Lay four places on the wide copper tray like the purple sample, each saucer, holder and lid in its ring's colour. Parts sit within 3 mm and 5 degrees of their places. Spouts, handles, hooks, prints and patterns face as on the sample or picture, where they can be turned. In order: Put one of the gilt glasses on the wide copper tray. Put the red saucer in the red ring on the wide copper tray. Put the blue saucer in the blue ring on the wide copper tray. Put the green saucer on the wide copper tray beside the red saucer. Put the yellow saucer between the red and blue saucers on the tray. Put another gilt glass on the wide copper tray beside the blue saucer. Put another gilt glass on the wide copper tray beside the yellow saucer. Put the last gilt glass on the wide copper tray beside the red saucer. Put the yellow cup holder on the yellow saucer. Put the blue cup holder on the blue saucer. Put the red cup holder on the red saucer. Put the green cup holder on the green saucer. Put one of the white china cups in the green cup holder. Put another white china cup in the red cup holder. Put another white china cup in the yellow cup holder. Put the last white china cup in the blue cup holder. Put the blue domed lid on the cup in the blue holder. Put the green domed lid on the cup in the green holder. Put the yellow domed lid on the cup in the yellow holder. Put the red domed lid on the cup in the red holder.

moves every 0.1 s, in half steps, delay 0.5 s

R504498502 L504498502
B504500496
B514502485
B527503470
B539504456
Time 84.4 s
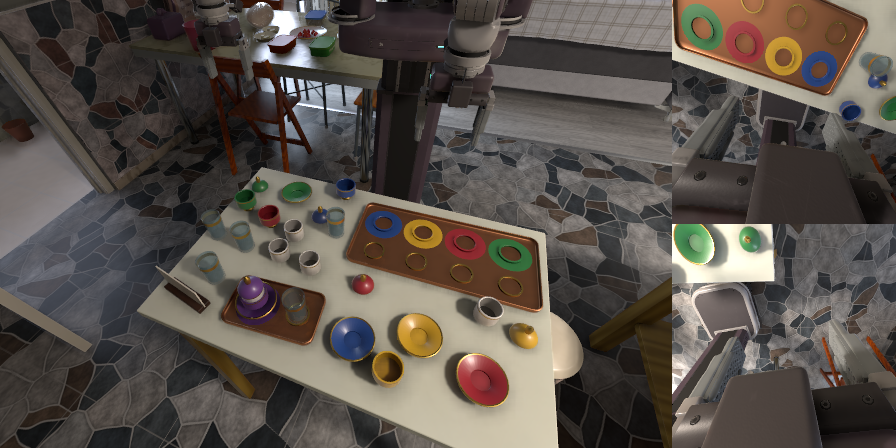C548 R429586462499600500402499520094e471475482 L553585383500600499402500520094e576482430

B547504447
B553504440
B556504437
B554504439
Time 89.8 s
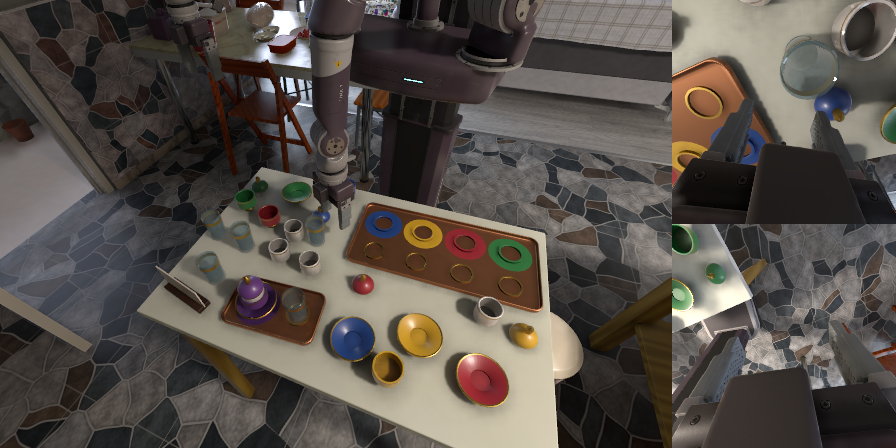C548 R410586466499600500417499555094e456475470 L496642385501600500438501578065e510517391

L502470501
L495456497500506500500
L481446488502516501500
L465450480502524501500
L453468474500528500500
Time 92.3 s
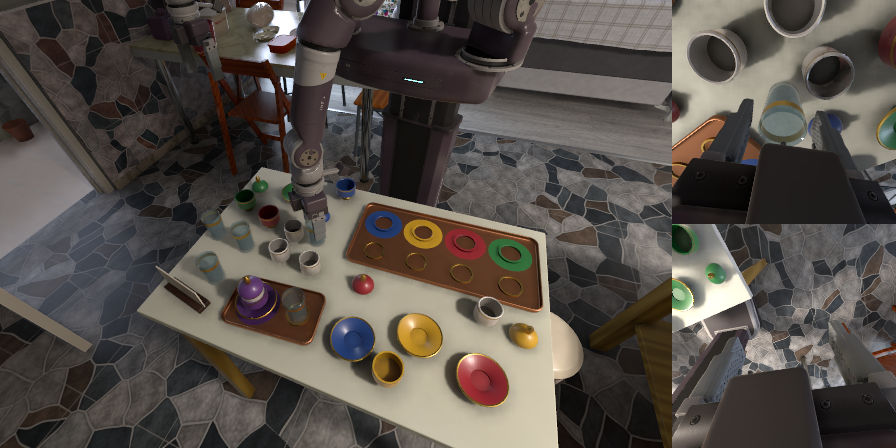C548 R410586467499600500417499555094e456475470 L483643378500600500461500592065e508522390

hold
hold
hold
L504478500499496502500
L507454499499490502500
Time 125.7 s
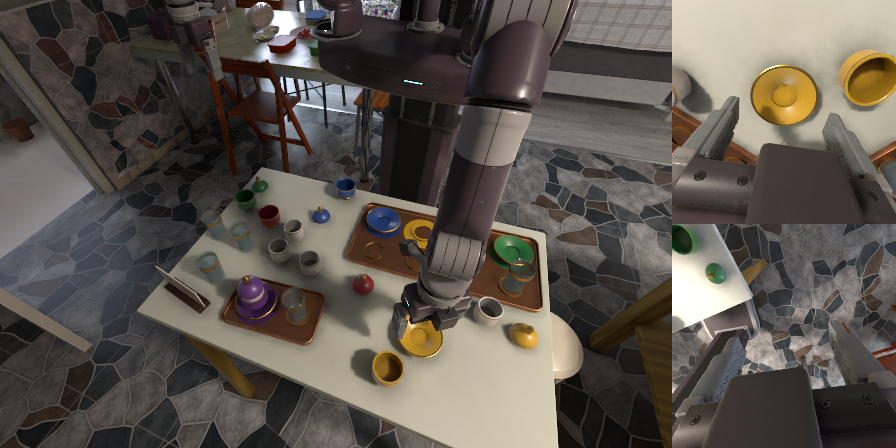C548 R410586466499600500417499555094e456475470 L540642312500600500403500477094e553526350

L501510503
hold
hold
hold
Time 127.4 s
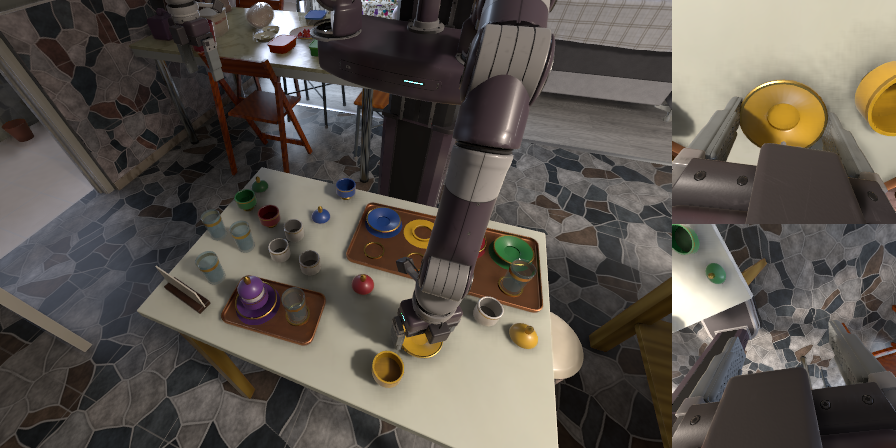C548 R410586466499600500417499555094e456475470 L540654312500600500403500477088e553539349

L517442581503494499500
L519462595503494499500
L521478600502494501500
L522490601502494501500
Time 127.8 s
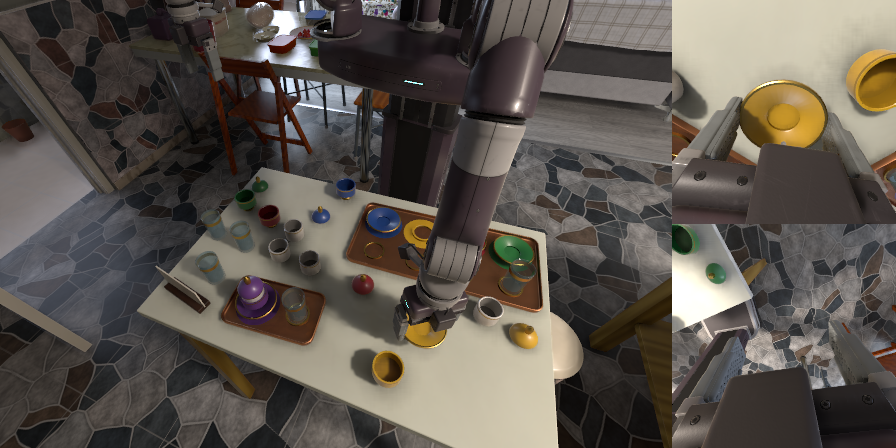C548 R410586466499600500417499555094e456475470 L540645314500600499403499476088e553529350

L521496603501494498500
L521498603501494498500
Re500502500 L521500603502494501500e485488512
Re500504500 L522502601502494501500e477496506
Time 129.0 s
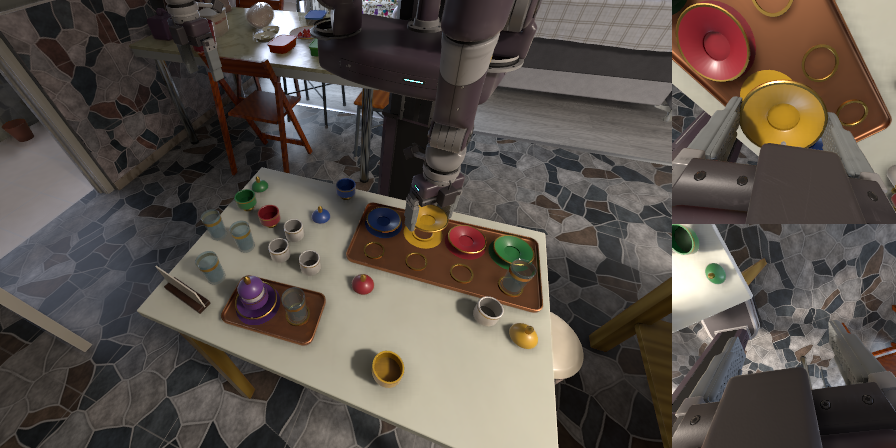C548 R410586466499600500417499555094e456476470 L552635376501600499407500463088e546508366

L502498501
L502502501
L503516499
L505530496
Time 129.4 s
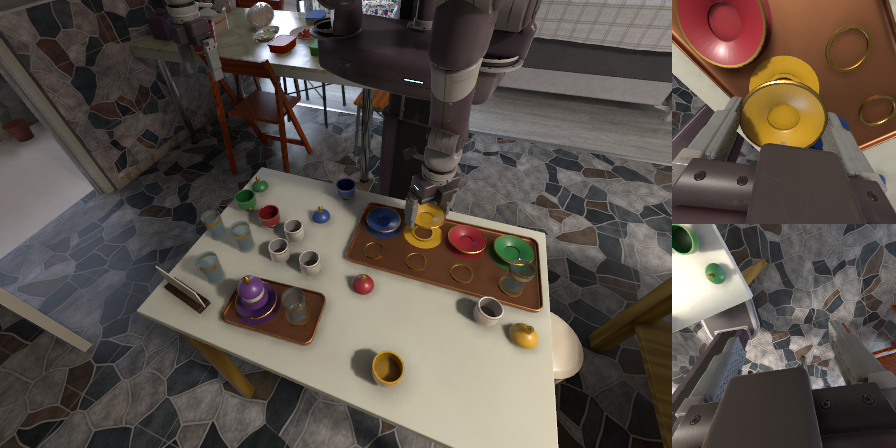C548 R410586466499600500417499555094e456476470 L553641382500600500408500461088e543516367

L505534496
L503532499
L502526501
L503522504
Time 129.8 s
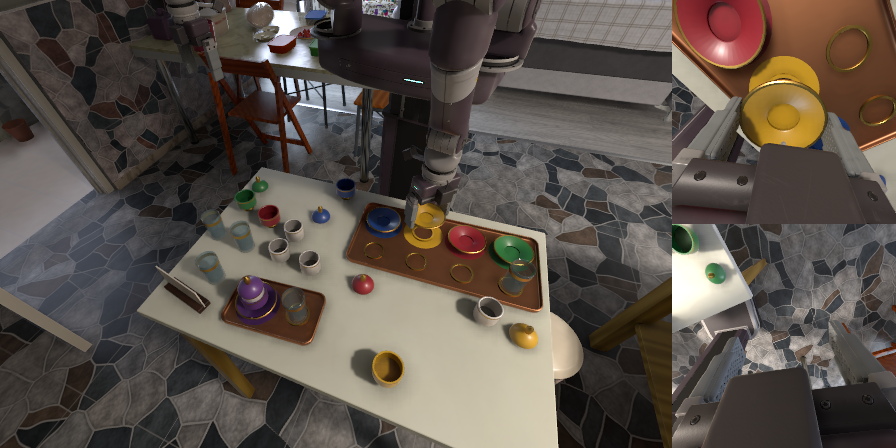C548 R410586467499600500417499555094e456476470 L553641382500600500408500461088e543517367

L503518504
L502512501
L502506501
hold
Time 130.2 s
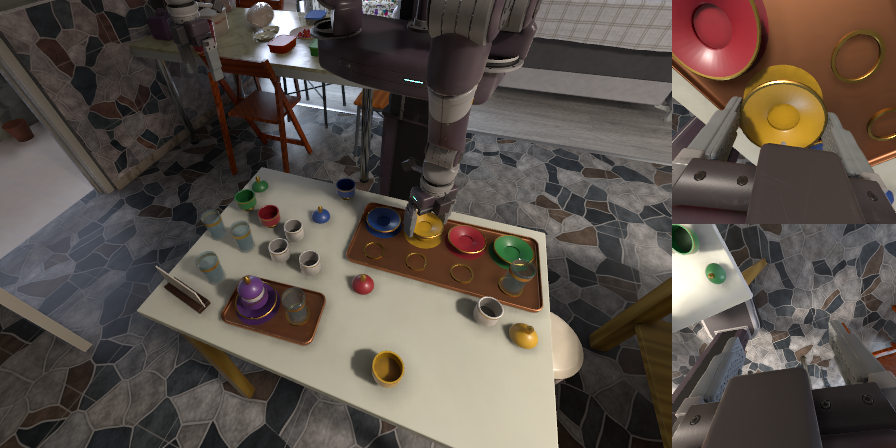C548 R410586466499600500417499555094e456476470 L553649381500600500408500461088e543524365

hold
L502498501500500500510
hold
hold
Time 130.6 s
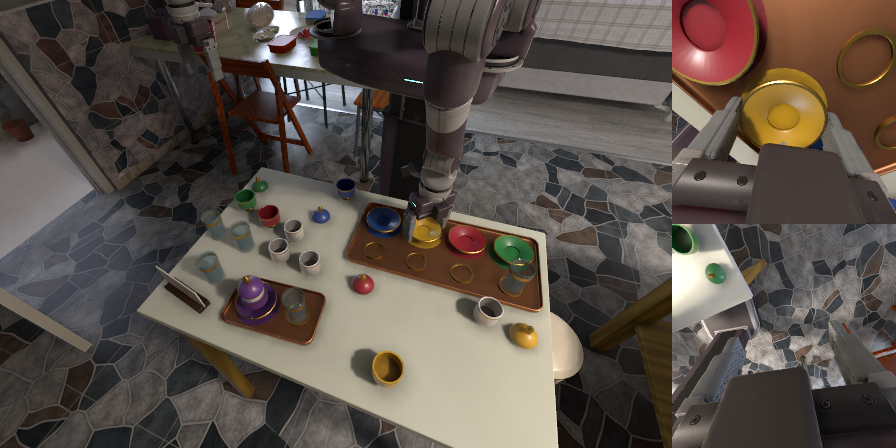C548 R410586466499600500417499555094e456476470 L553653381500600500408500461088e543529365

hold
hold
hold
L503478499
L498452499499502502500
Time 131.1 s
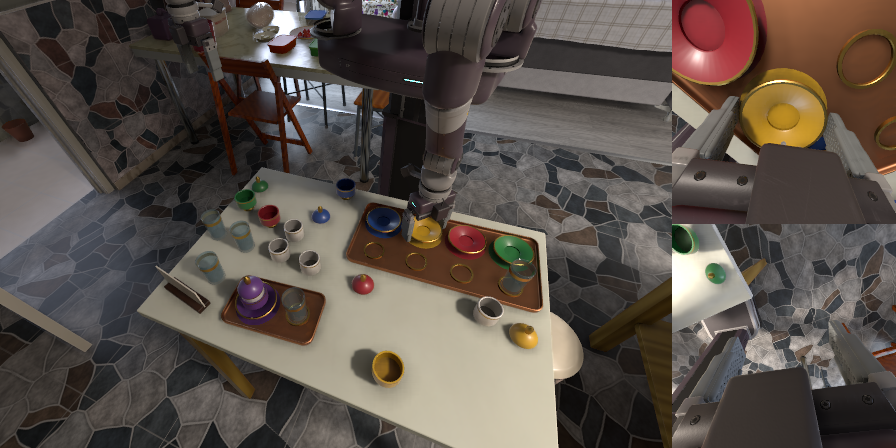C548 R410586466499600500417499555094e456476470 L553653381500600500408500461094e543529365

L480434492500510500500
L457426483500516500500
L433440473500518500500
L415458463500520500500
L405476458500520500500
L402488459502520501500
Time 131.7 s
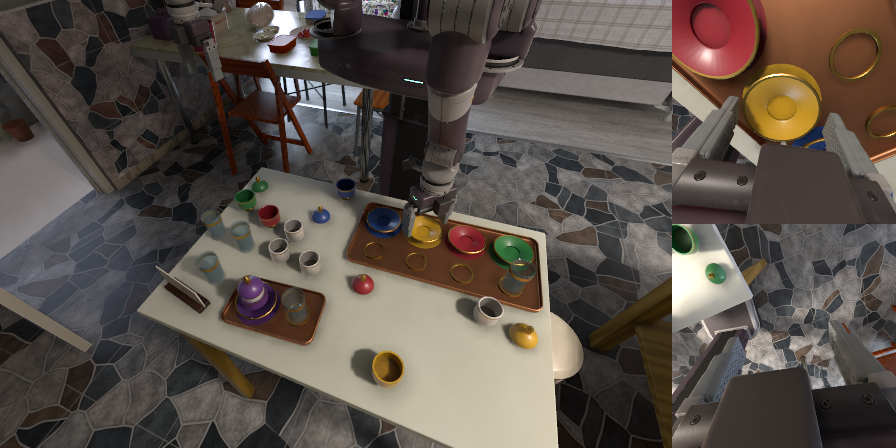C548 R410586466499600500417499555094e456476470 L552646381500600500407500462094e543524365

L405494458502520501500
L404496455499520502500
L405496458499518502500
L404496460500518500500
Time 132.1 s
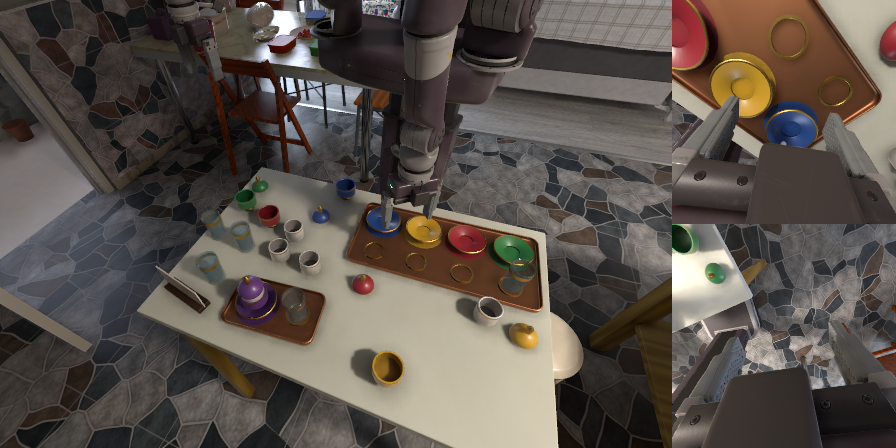C548 R410586467499600500417499555094e456476470 L536634374500600499403500476094e536508373

L402498459499520502500
L402498459501520503500
L406496461501518503500
L412496462499518502500
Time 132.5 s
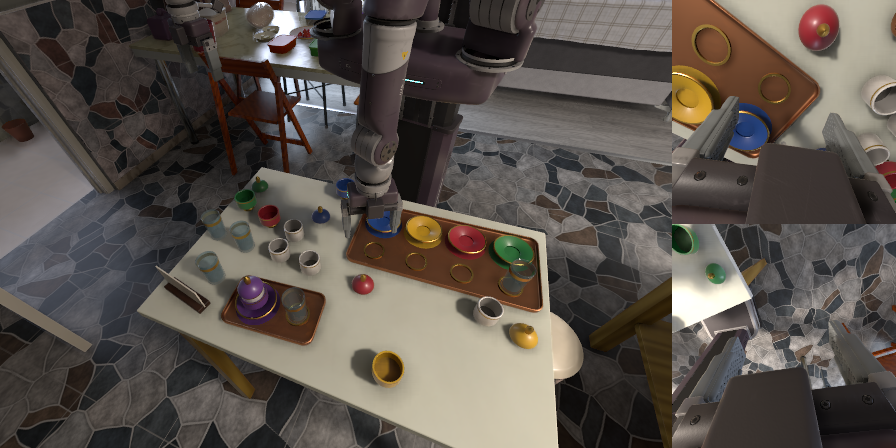C548 R410586466499600500417499555094e456476470 L514633365501600500400501490094e528508376

L430498471499514502500
L454498481499510502500
L479498489
L496498495
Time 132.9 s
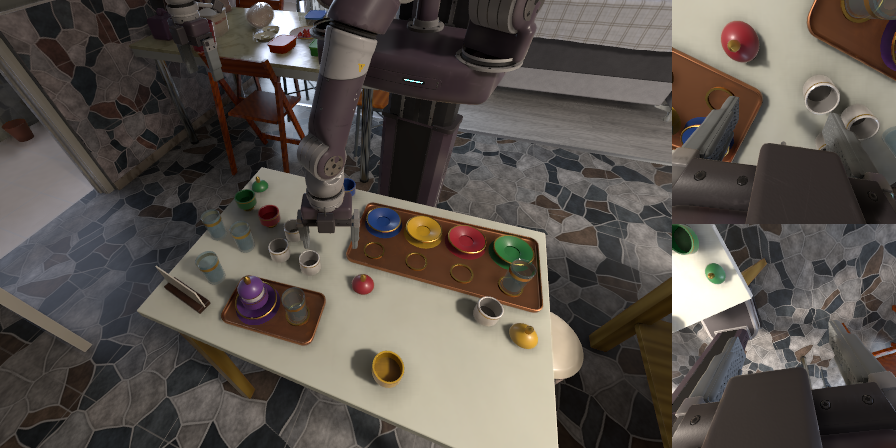C548 R410586467499600500417499555094e457476470 L492632356501600500400501505094e521515377

hold
hold
hold
hold
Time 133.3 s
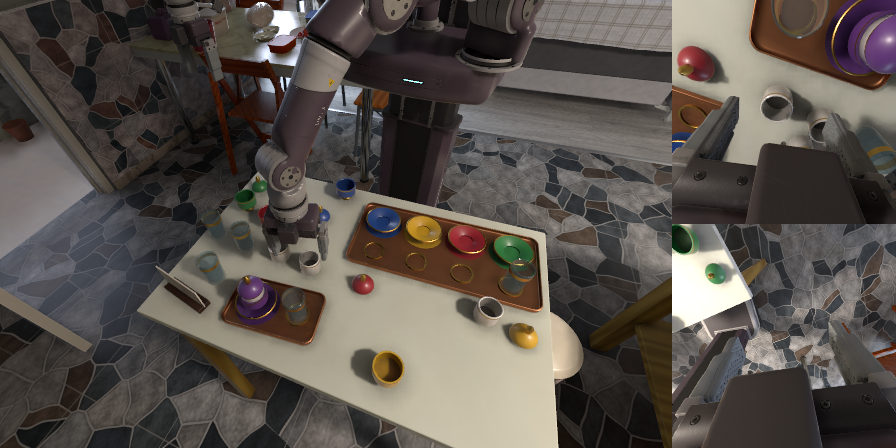C548 R410586466499600500417499555094e457475470 L479632350501600500401501514094e516523377

B501497496
B505489483
B509479466
B513470451
B515463442
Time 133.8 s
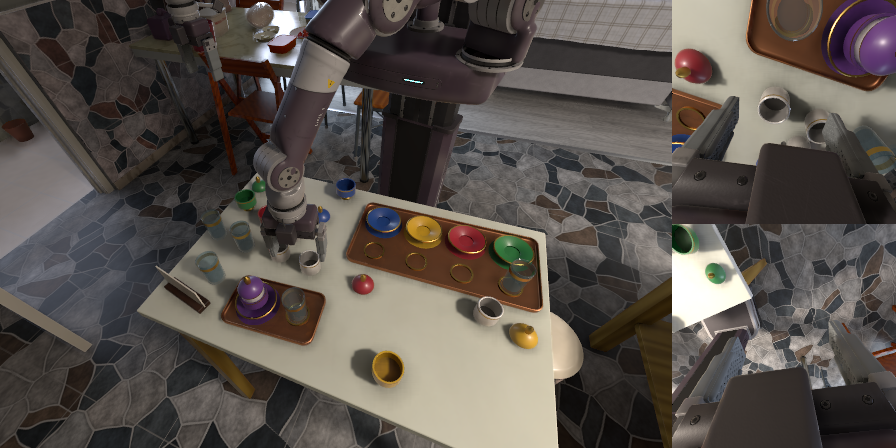C548 R410586467499600500417499555094e457476470 L478632350500600500401501515094e516524377

B516460437
B515462439
B513467448
B510475460
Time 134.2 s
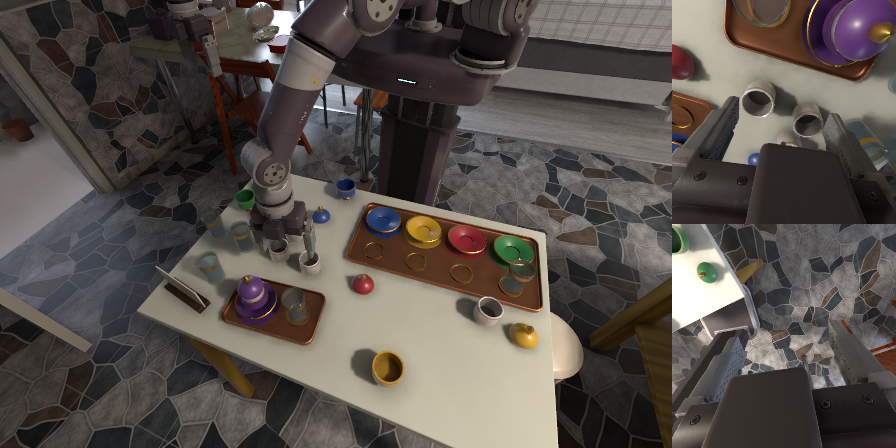C548 R407585474499600501420499559094e452476476 L468632354500600500402500520094e506524380

B506486476
L506498496
hold
hold
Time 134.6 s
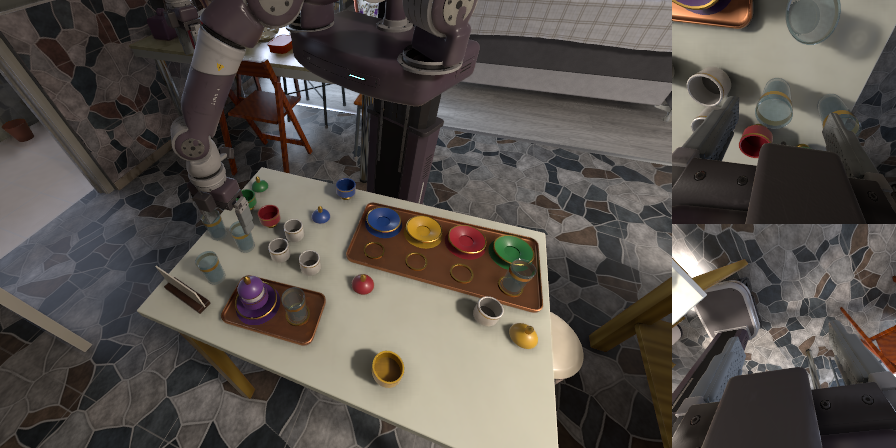C548 R392586505500600500432500573094e439476497 L431632375501600500407501537094e475524393

hold
hold
hold
hold
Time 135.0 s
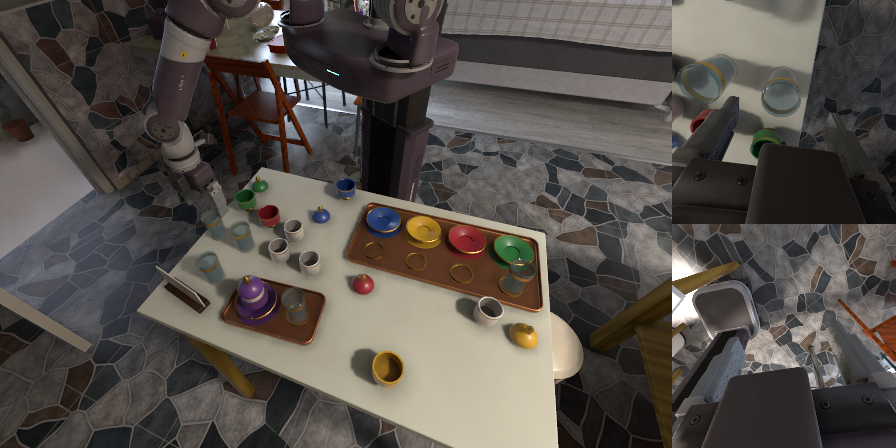C548 R389586519500600500438500578094e436475507 L417632387501600499411501545094e462523400

hold
hold
hold
L499516493500500500471
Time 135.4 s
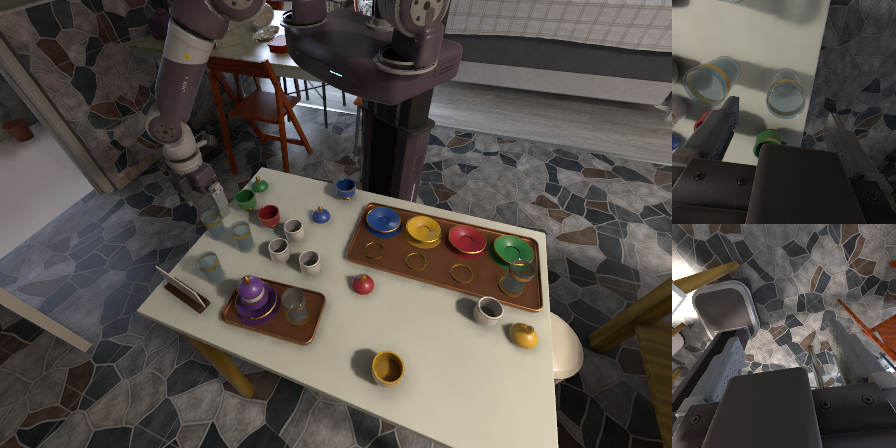C548 R390585518499600500438499578094e435476507 L418632386500600500411500545094e463524400

L497534487
L498538490
L502534496
L503526499
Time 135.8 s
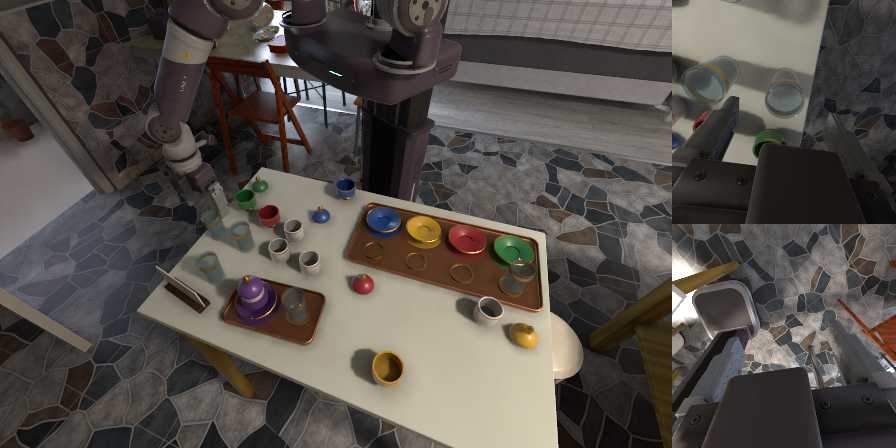C548 R390586518499600500438499578094e435475507 L418632386500600500411500545094e463524400

L502520501
L504510502
hold
L503498499
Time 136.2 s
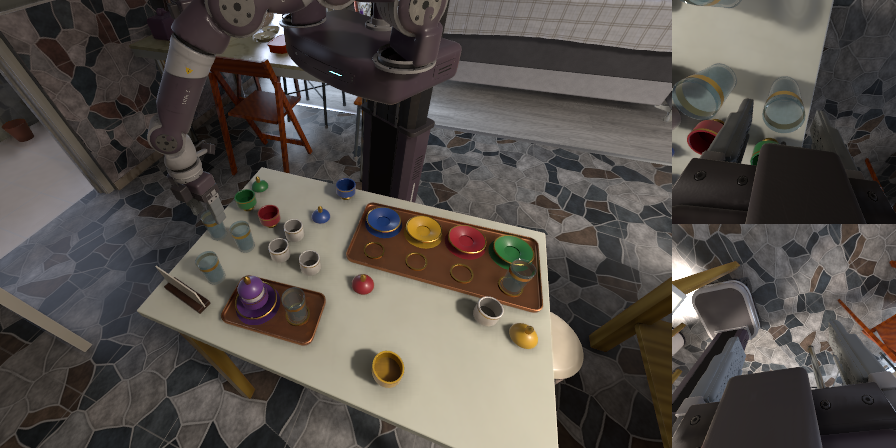C548 R390586518499600500438499578094e435476507 L417637384501600500411501545065e462530399

hold
L503498499502500501471
hold
hold
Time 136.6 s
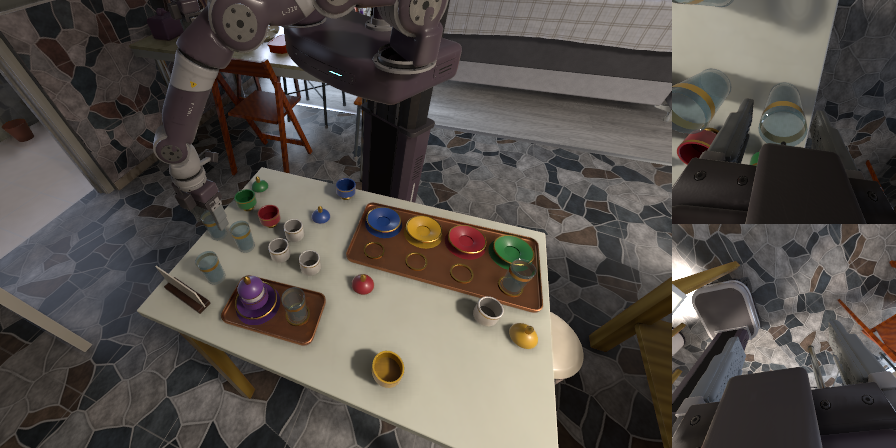C548 R390586518499600500438499578094e435475507 L417643384501600500411501545065e462534399

hold
hold
hold
L504478500499498502500
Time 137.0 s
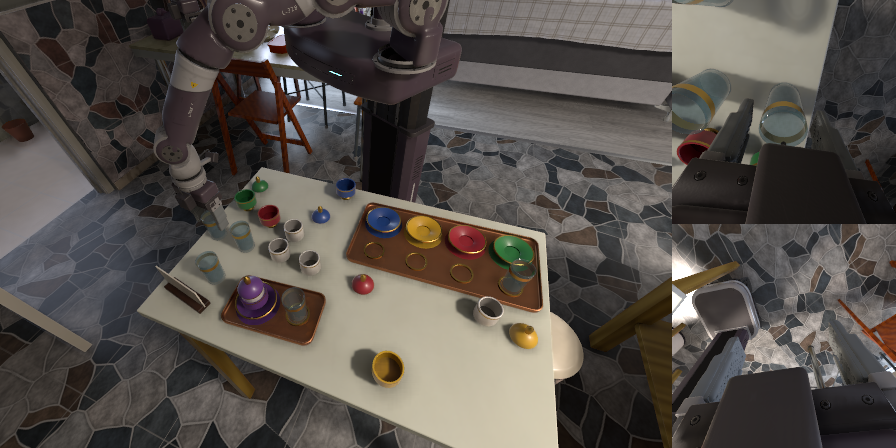C548 R390586518499600500438499578094e435476507 L417643384500600500411500545065e462534399

L507454499
L514428498500494500500
L530414495501490498500
L554418492501490498500
L576432487501490498500
L592454487501488498500
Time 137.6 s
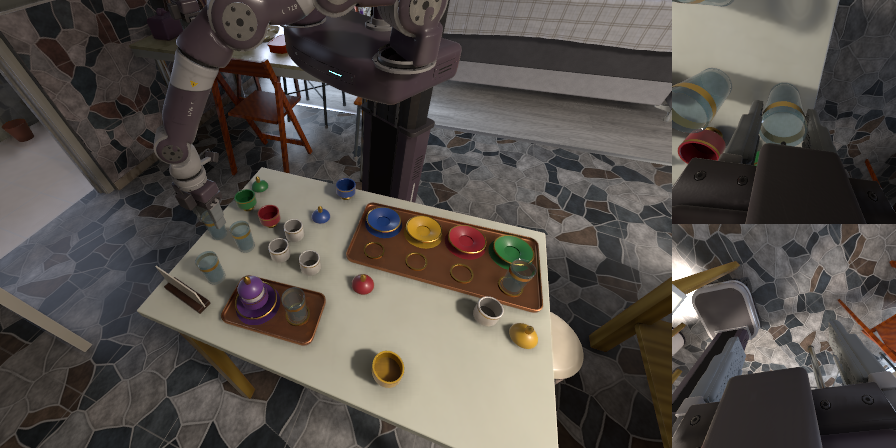C548 R390586518499600500438499578094e435476507 L418641384500600500410500544045e462532399

L602472485501488498500
L605486484499490497500
L607496483499490497500
L607502485501490498500
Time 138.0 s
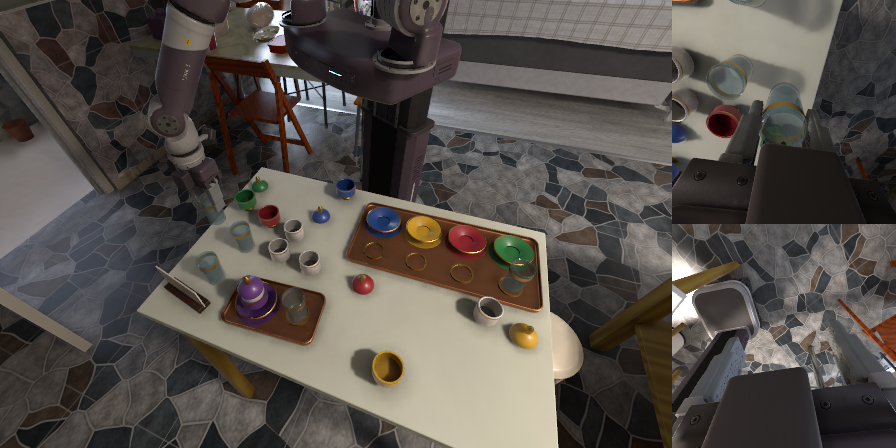C548 R390586518500600500438499578094e435476507 L422627384499600500408499540045e466514398

L608502486501488498500
L607502483498488499500
L607502483498490499500
L608502486501490498500
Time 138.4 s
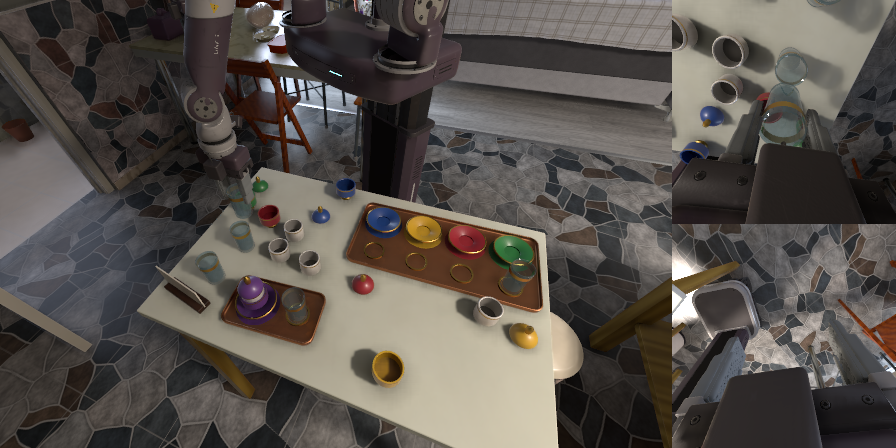C548 R390586518499600500438499578094e435476507 L442618380499600500405499532045e476501395

L607502485501488498500
L607504485501488498500
Re500502500 L605504484500490500500e556500448
L604508486500490500500e563506447
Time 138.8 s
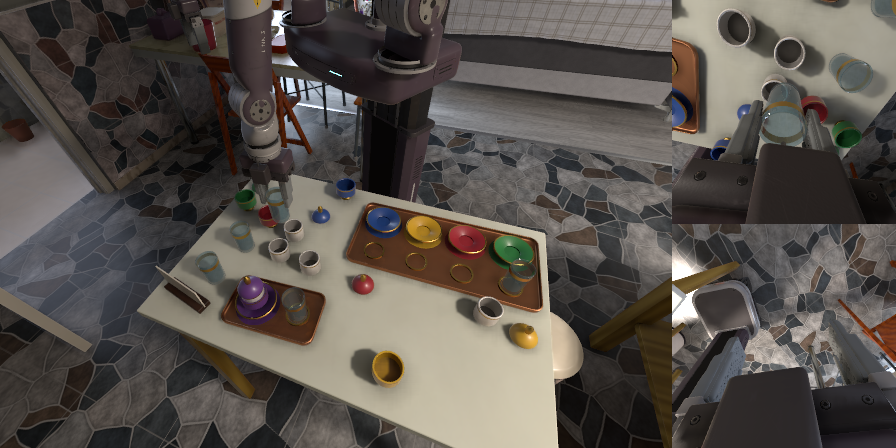C548 R390586518499600500438499578094e435476507 L467619376499600500403499523045e485496388

L602514485500490500500e573514450
L594528487500490500500e569530448
L582540488499490497500e562544449
L556544492499492497500
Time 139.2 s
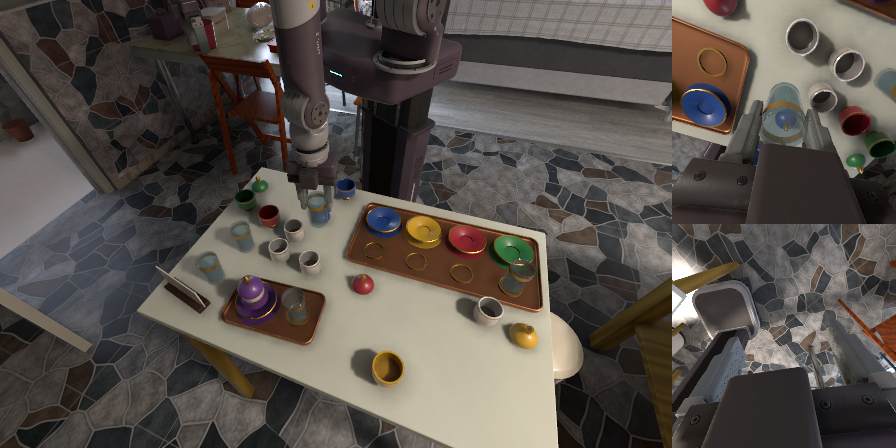C548 R390586518499600500438499578094e435476507 L490620373500600500401500515045e497494380

L529540497499494497500
L512522499
L504506502
hold
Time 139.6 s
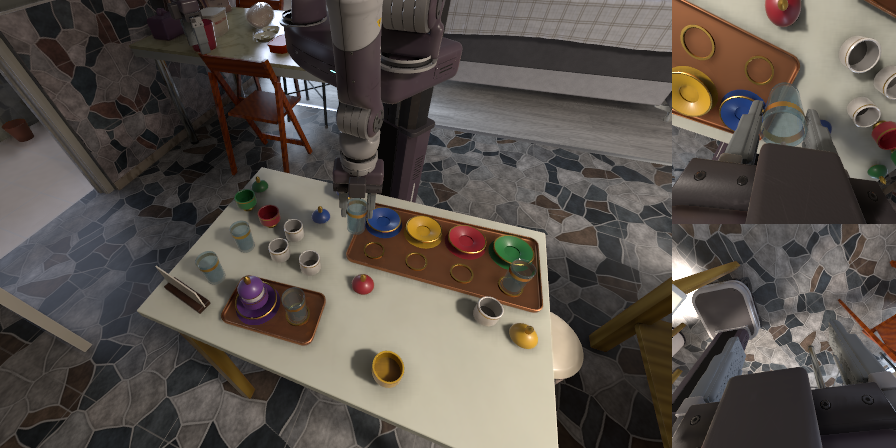C548 R390586518499600500438499578094e435476507 L512624369499600500400499508045e512497367

hold
L505512498
L509524496
L508528497
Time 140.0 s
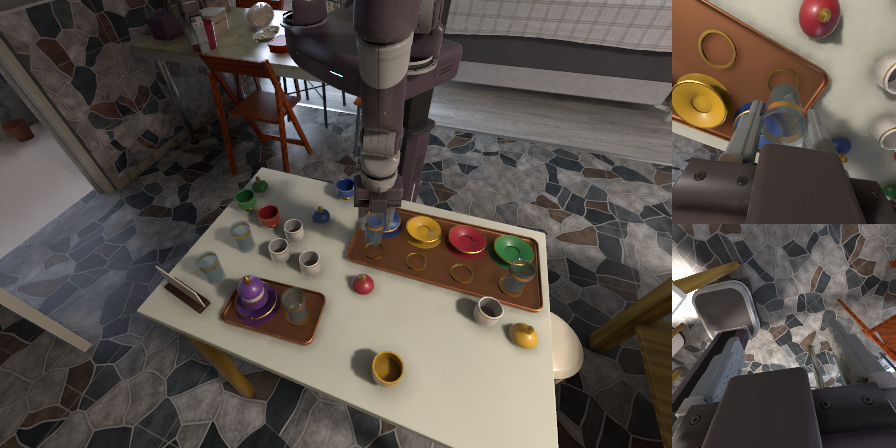C548 R390586518499600500438499578094e436476507 L520632368500600500400500503045e518506361

L504526500
L500520500
L499516502
L502514501
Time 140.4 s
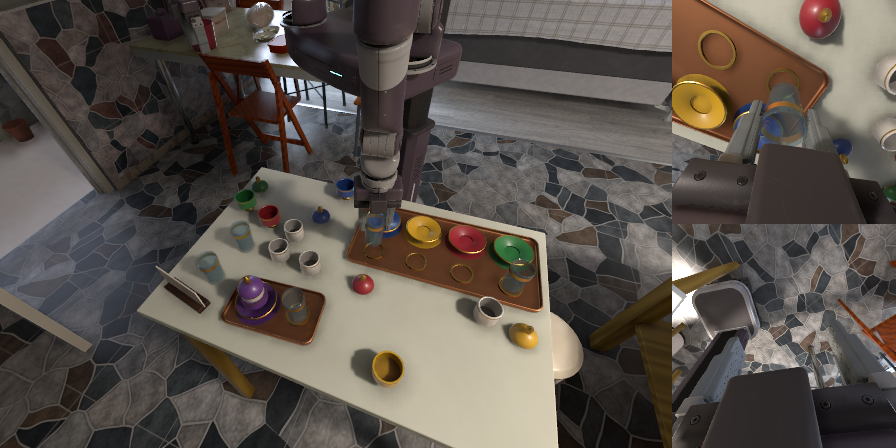C548 R390586518499600500438499578094e436476507 L520633368500600500400500503045e518507361

L502510501
L502504501
hold
hold
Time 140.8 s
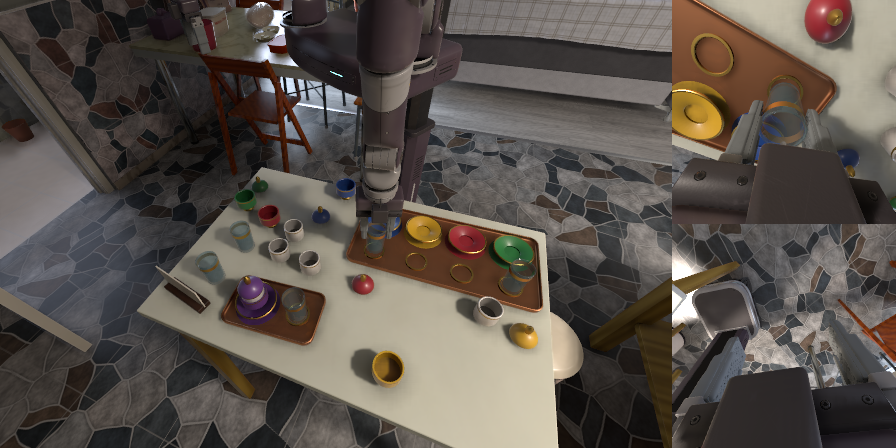C548 R390586518499600500438499578094e436476507 L521639368501600500400501503045e518513358

hold
hold
L502500501500500500520
hold
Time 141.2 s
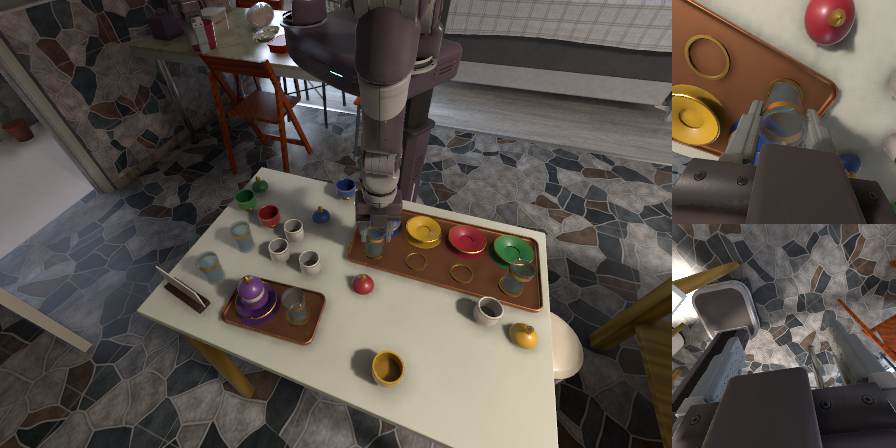C548 R390586518499600500438499578094e436476507 L521642368500600500400500503045e518516358

hold
hold
hold
hold
L500476500
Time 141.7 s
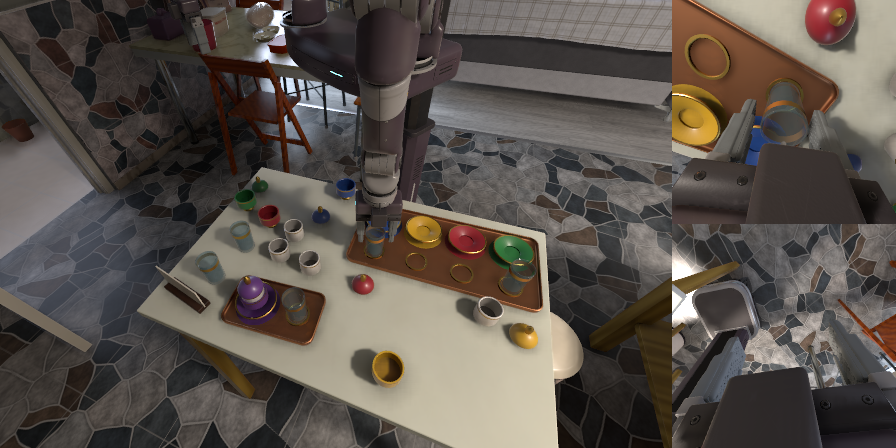C548 R390586518499600500438499578094e436476507 L521642368501600500400501503066e518516358

L496452500
L474438502499512502500
L448438505500524500500
L420458506502528501500
L400482507502530501500
L394496506500532500500
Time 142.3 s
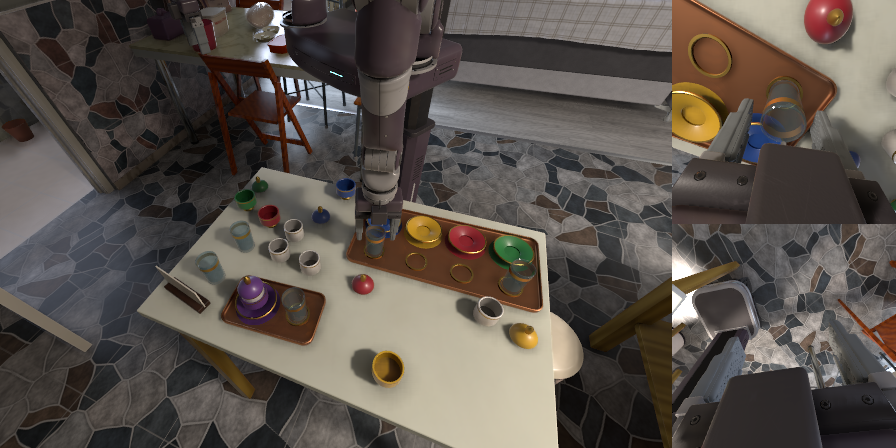C548 R390586518499600500438499578094e436476507 L521639368501600500400501503065e518514358

L391500507500532500500
L394500506501532503500
L394500506501532503500
L390498504500532500500
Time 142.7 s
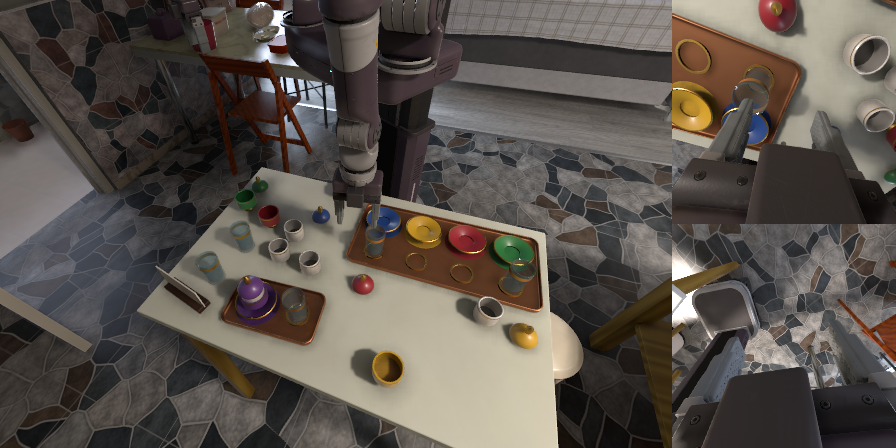C548 R390586518499600500438499578094e436476507 L507628369500600500402500520065e508502366

L389498506500532500500
L388500508501532503500
L390502509501532503500
L394504509501532503500
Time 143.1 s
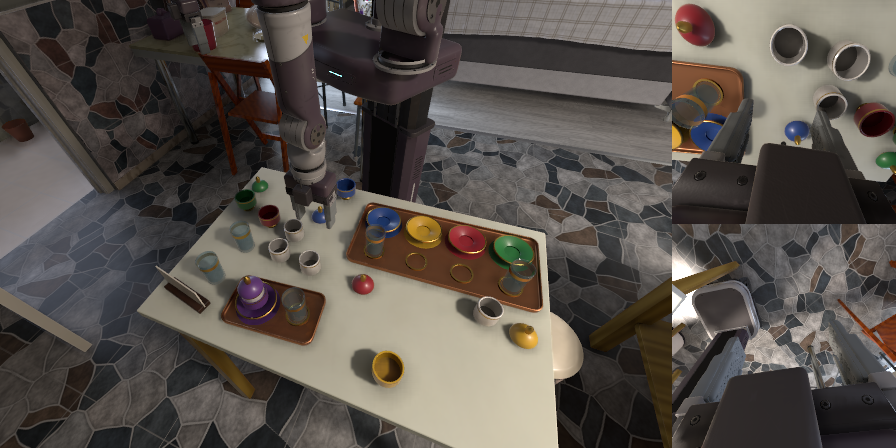C548 R390586518499600501438499578094e436476507 L483628371500600500410500543065e491502376

L404508507501528503500
L426516505501522503500
L453520503501518503500
L479514502
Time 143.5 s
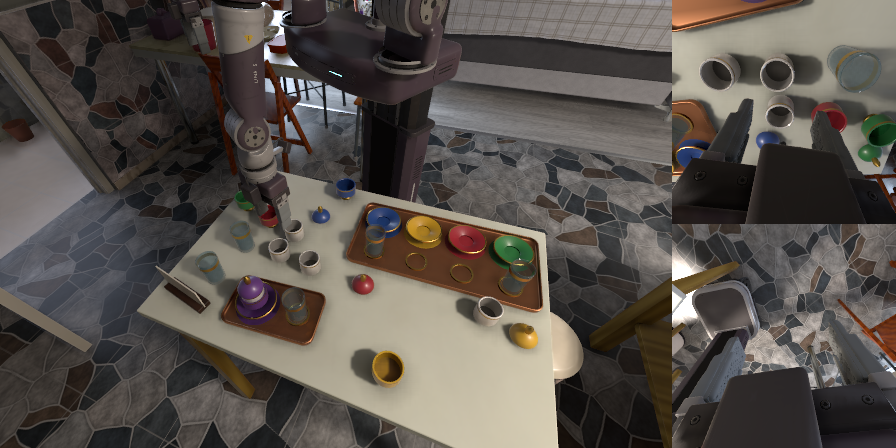C548 R390586518499600500438499578094e436476507 L459628372501600500422501563065e479505384

hold
hold
hold
L500518500
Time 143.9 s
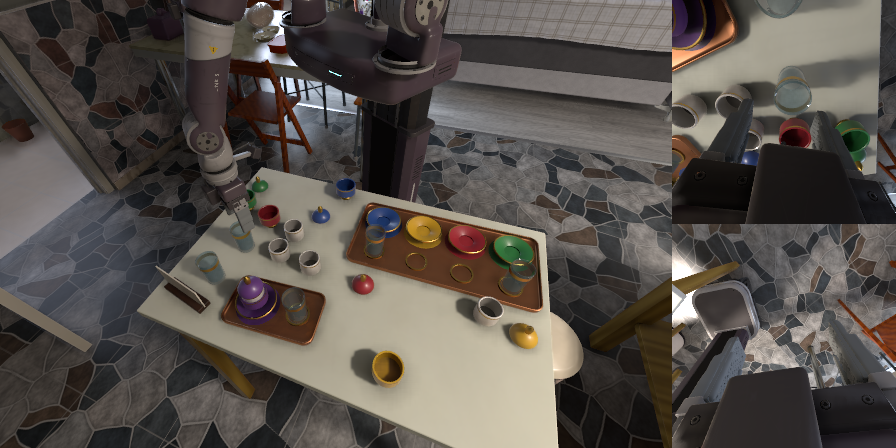C548 R390586518499600500438499578094e436476507 L441630374501600500435501576065e471513389

L500538500
L501540498
L503532499
L503524499
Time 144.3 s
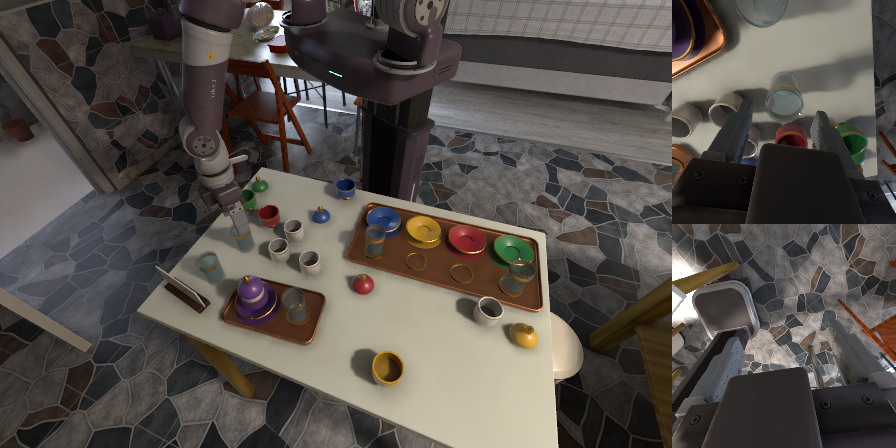C548 R390586518499600500438499578094e436476507 L438632374500600500438500578065e470515390

L504518502
L502508501
hold
hold
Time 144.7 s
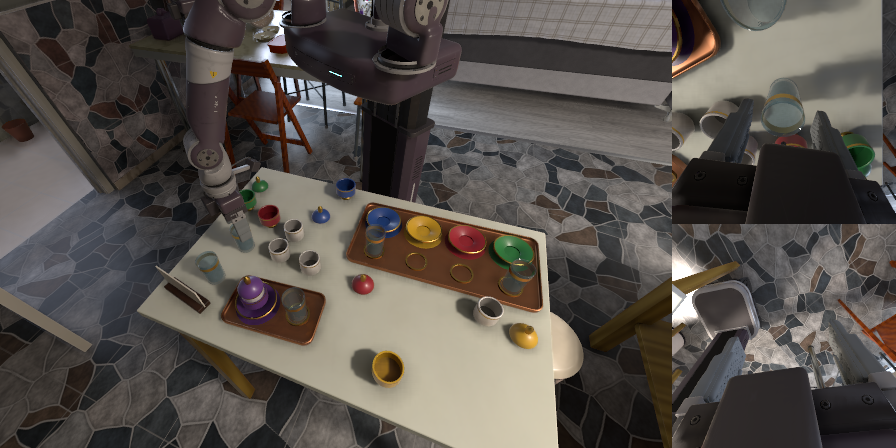C548 R390586518499600500438499578094e436476507 L438639374500600500438500578065e469521389

L503498499500500500471
hold
hold
hold
